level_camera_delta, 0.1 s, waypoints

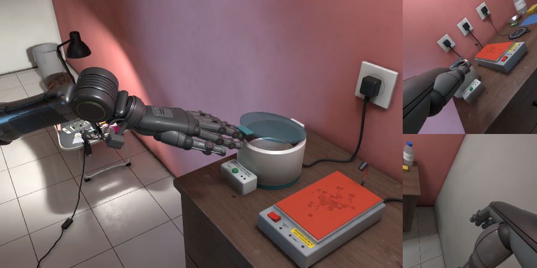R 48 216 -302, 0 100 0, 98 0 -21, 114, tips 18 -13 147, 25 124 148, 5 125 149, -15 125 145, -33 123 122. L -36 470 604, 21 97 9, -94 22 -24, 33, tips 66 -123 89, 32 -166 121, 6 -182 122, -21 -173 116, -48 -146 101. Camera 548, -1 54 84, 100 2 0

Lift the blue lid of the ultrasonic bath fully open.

R500500500500500500500 L533436518503499493501t500500500i500497496m499500499r500501501l500500501
